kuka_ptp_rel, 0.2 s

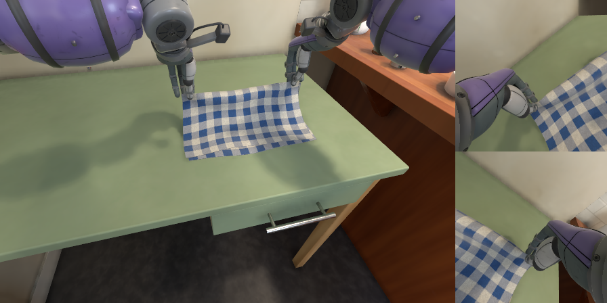R joints 132 28 -91 65 80 -57 21, 729 -112 894, 4 1 -100, 94 33 4, 0, tips 16 42 122, 21 56 125, 5 57 124, -12 53 121. L joints 140 37 -100 97 63 -79 80, 639 145 894, 3 1 -100, -96 -29 -3, 0, tips 17 -42 123, 22 -56 126, 4 -55 124, -13 -50 122. Torso joints 265. Base. Head 6 46. Camera 208 8 1148, 69 7 -72, 10 -100 0

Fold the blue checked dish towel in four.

R: PTP_REL {A1 0.78, A2 1.42, A3 0.22, A4 2.63, A5 -0.28, A6 -1.01, A7 1.23}
L: PTP_REL {A1 0.77, A2 0.33, A3 0.59, A4 1.47, A5 0.59, A6 -1.33, A7 0.50}
L: GRIP(0.1)
